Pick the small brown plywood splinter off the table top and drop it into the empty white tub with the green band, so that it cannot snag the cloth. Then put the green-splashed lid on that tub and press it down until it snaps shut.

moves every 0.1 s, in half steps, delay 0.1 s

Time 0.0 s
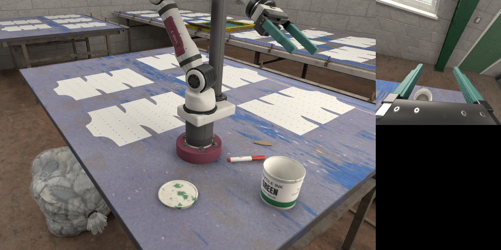C529 R565537405549545426422484439080

hold
R500514496507506499500
R499536491519516497496
R499552487527524496500
R499556487529526497494
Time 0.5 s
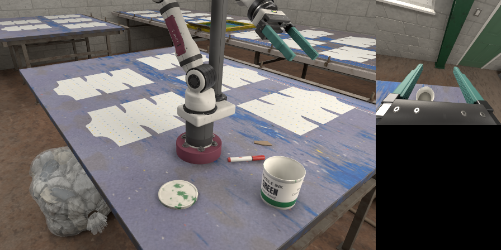C529 R565544403543553427417492445076

R498558488529526497500
R499558491527528496497
R499556493527530498500
R500556496527530498500
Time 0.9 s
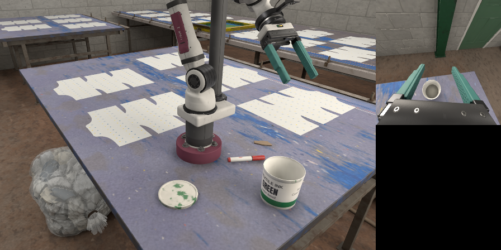C529 R565555401530566431407503462071

R499556497525530497500
R501556498525530497496
R502556501525530497500
R501558503525530497500
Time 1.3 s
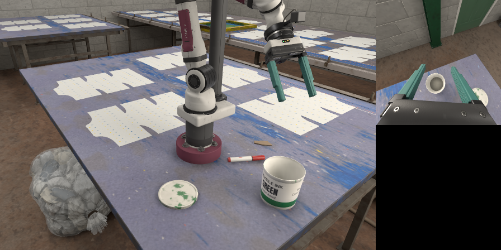C529 R565565400519576438402510481067

R500558504522530498500
R501556507522532498500
R504554510522532498500
R505556515522532500500
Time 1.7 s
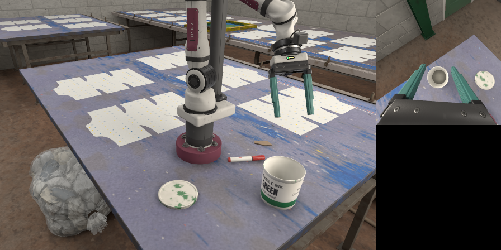C529 R565577401508585448401512506067

R506554517520534499500
R507554520520534499500
R509554525518534499500
R512554530518534499500
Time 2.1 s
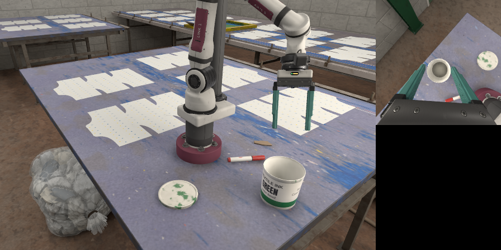C529 R567590406495592461406510534067

R511554537517534500500
R513552542515536500500
R517550550513536501500
R516548556513536501500
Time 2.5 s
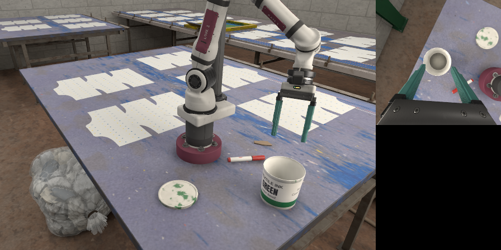C529 R569599413488595472416505554067

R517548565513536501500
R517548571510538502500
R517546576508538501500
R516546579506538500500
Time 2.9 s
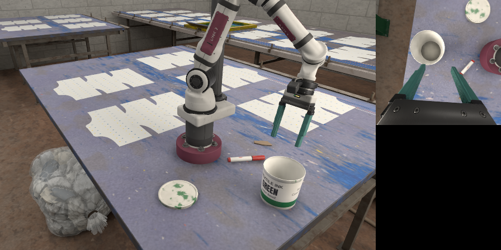C529 R573610428479596483436500577067

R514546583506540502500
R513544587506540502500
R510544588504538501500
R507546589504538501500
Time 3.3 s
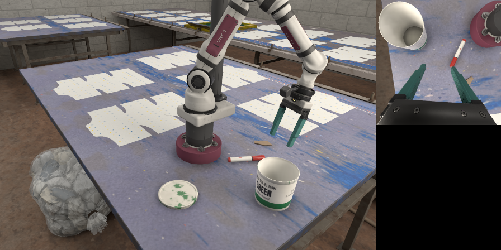C529 R575620446474596491460497591067

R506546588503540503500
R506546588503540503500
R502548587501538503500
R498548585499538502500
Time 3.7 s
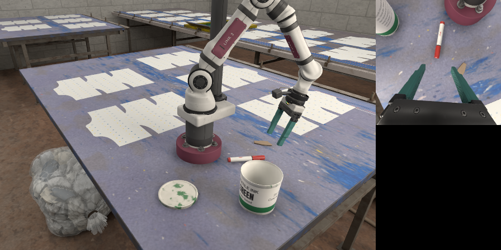C529 R576630463469595499486497599067

R496548580499538504500
R494548575499538504500
R492546564499534502500
R490540552499528502500
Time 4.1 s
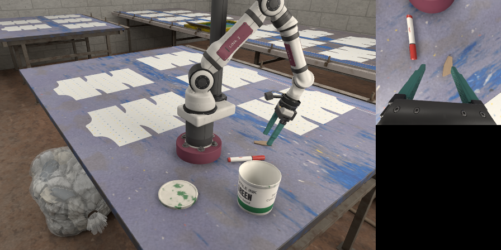C529 R575638477467594503509500600067

R493526534500518500500
R499512514
R501502503503502499500
hold
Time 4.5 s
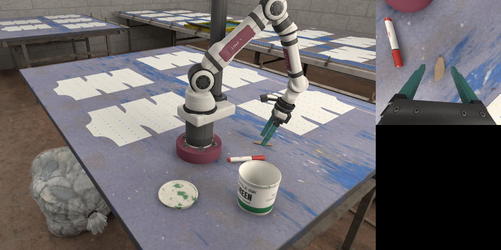C529 R574643483466594506520500598067

hold
R501504503
R503512503
R505516504
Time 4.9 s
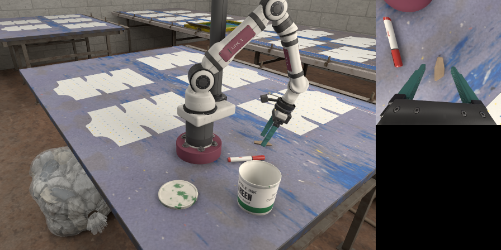C529 R574644483466594507520500598067

R503516503
R501512503
hold
hold
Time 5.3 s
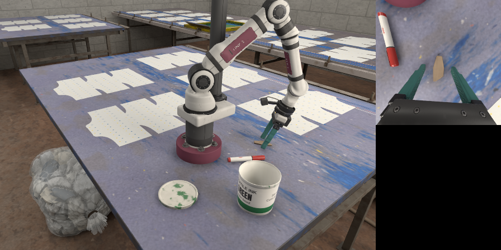C529 R574647484466594507520500598067

R500498500500500500460
R500500500500500500460
R500500500500500500460
R500500500500500500460
hold
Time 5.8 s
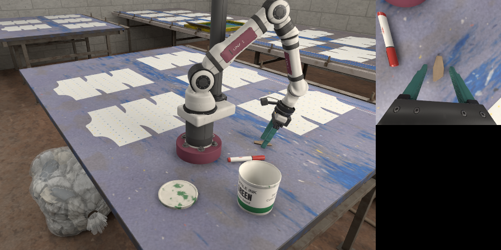C529 R574647484466594507520500598043

hold
R500500500500500500492
hold
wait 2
R500476496500498500500
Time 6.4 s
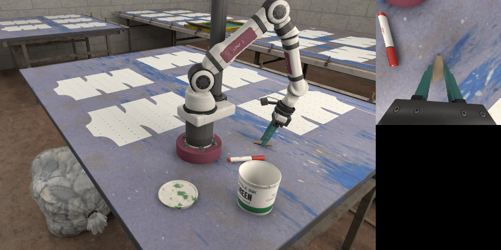C529 R574646484466594507520500598029

R500452485497494501500
R497440460493488506500
R496444434490480509500
R495446414487476512500
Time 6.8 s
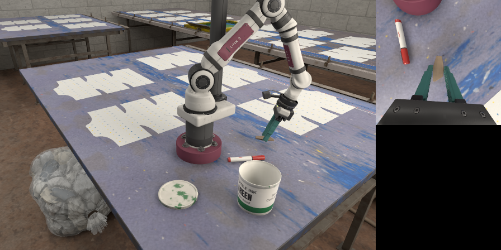C529 R574637478465594503514502599029

R495444405482474512500
R496442402480472512500
R495442399480472513500
R495444399480472513500
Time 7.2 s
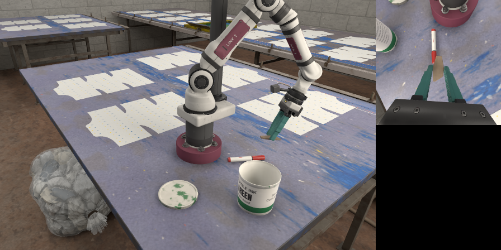C529 R573624457459590485494514599029

R495444399480472513500
R495444399478470513500
R494446396478470513500
R492452396478470513500
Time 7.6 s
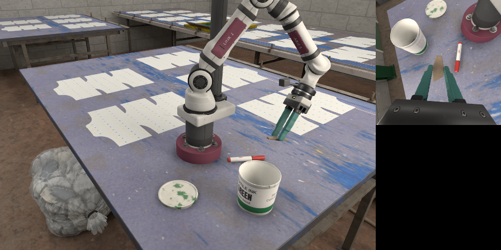C529 R572615439457584468476523594029

R491460398478470513500
R492478402478470511500
R491494408481470510500
R493508422486474509500
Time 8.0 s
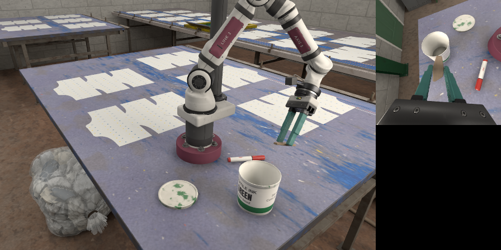C529 R570608419459576449456532584029

R497514438489478506500
R499510465
R499504487497494501500
hold
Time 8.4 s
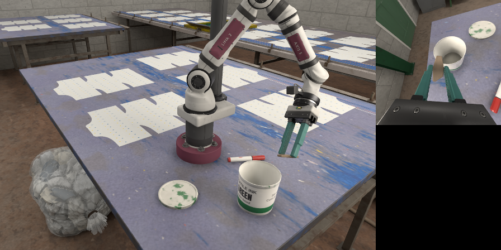C529 R570610409463571440445535576029

hold
R470500490
R437500479
R422502475
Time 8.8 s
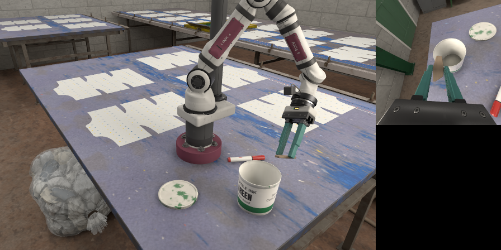C529 R566610407463571440445535576029

R425506477
R442518479
R462530481
R478536485
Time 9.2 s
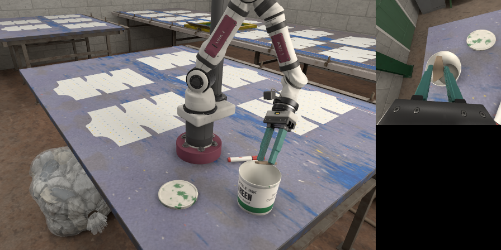C529 R552613403463571440445535576029

R487532488500500500515
R496520494
hold
hold
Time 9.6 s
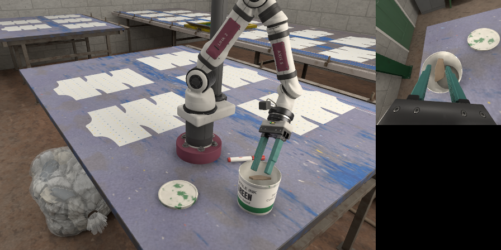C529 R550619400463571440445535576043

R500500500
hold
hold
R503474514500502500500
R503452525503504499504
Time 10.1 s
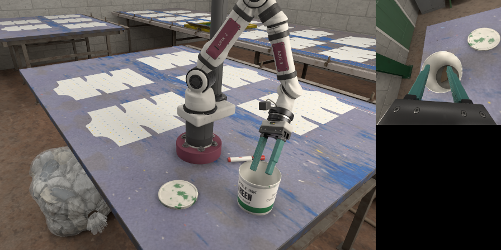C529 R550619400463571440445535576044

R478454523509512495500
R445474513514522491522
R424494502518528488500
R419508498520530487518
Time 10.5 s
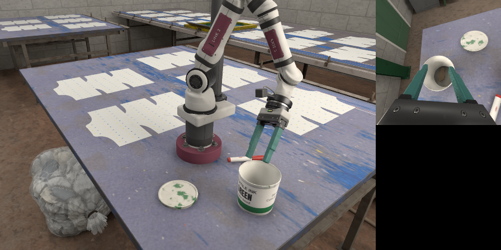C529 R544611404461577449455532583067

R420524496520532487500
R426536496520532487500
R434548497519532484500
R442556499520530482500
